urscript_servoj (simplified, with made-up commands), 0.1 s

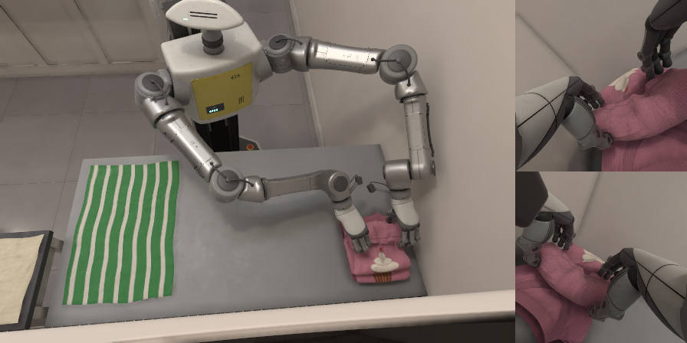R joints 81 2 -80 66 24 -72 100, 745 234 883, 29 16 -94, 96 -7 29, 66, tips 12 10 134, 25 92 135, 7 92 135, -11 92 132. L joints 94 67 -116 75 -103 12 -137, 791 365 881, 29 -2 -96, -95 12 -29, 64, tips 12 -11 134, 25 -91 135, 6 -91 135, -11 -91 131. Torso joints 627. Base. Camera 805 -199 1844, -40 21 -89, 41 91 3
right: servoj([1.4173, 0.0380, -1.3880, 1.1600, 0.4246, -1.2499, 1.7516])
right: rq_move(93)
right: set_thumb([0.012, 0.010, 0.134])
right: set_index([0.025, 0.092, 0.135])
right: set_middle([0.007, 0.092, 0.135])
right: set_ring([-0.011, 0.092, 0.132])
left: servoj([1.6466, 1.1691, -2.0296, 1.3107, -1.7936, 0.2105, -2.3917])
left: rq_move(98)
left: set_thumb([0.012, -0.011, 0.134])
left: set_index([0.025, -0.091, 0.135])
left: set_middle([0.006, -0.091, 0.135])
left: set_ring([-0.011, -0.091, 0.131])
set_torso([0.627])
set_base([0.000, 0.000, 0.0000])

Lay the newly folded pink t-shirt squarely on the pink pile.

right: servoj([1.4236, 0.0413, -1.3724, 1.1468, 0.4664, -1.2365, 1.7153])
right: rq_move(76)
right: set_thumb([0.011, 0.005, 0.134])
right: set_index([0.025, 0.096, 0.135])
right: set_middle([0.007, 0.097, 0.135])
right: set_ring([-0.011, 0.097, 0.132])
left: servoj([1.6537, 1.1497, -2.0485, 1.2831, -1.6674, 0.2303, -2.4871])
left: rq_move(84)
left: set_thumb([0.011, -0.007, 0.134])
left: set_index([0.025, -0.095, 0.135])
left: set_middle([0.006, -0.095, 0.135])
left: set_ring([-0.011, -0.095, 0.131])
set_base([0.000, 0.000, 0.0003])
